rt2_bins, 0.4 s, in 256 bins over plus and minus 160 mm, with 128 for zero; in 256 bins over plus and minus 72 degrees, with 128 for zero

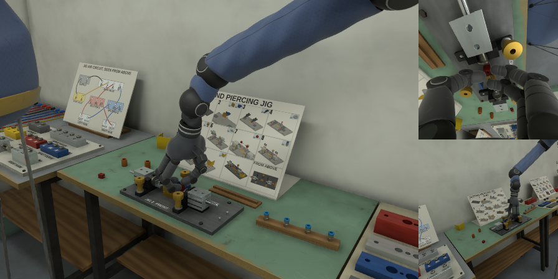R 520 -288 58, 13 21 -97, -76 65 4, 4, tips 0 -16 159, 15 13 161, -15 8 158. Base. Camera -317 -604 521, 91 25 -34, 27 -96 2

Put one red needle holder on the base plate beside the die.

0 128 128 126 128 128 128 255 128 128 128 128 128 128 128 128 128 128 128 128
